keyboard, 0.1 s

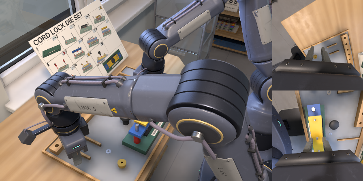R 49 607 618, 0 100 0, -86 0 50, 33. L -159 579 388, 0 100 0, -51 -1 86, 25. Base. Camera 740, 0 67 74, 100 0 0

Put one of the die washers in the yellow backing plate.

R> a4 r4 w5 e6 x4
